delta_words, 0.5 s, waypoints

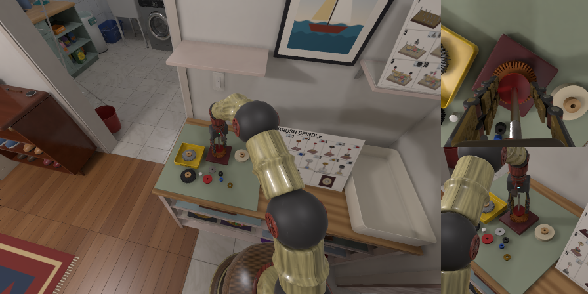R -7 849 642, 1 100 0, 93 -1 36, 51. Camera 1769, 0 80 60, 100 0 0

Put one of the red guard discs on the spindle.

R left 1 down 6 tipaway 0 open 11
